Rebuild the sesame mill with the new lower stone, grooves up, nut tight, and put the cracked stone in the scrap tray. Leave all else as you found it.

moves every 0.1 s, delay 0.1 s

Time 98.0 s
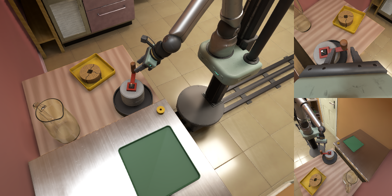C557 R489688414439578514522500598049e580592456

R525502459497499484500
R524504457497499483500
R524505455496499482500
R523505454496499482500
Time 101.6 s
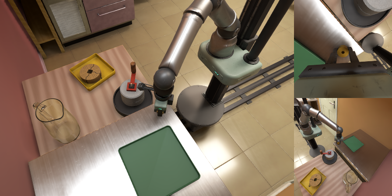C557 R513701361499600500519500598035e557613435

R483480517500492500500
R472486526500487500500
R465492533500485500500
R464496535500484500500
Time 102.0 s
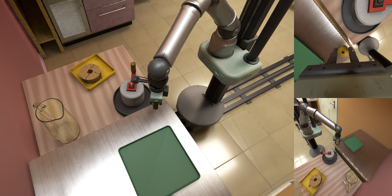C557 R506694368499600500507500600035e555611440

R464498535500483500500
R464499536500483500500
R466500535500483501500
R469500532500485501500
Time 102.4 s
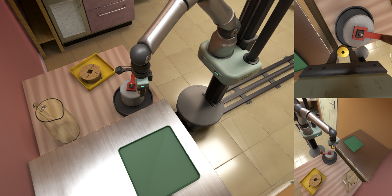C557 R490693384499600500481500598035e549612449

R477500525500488500500
R485500517500492500500
R493499509
R498499503500499500500
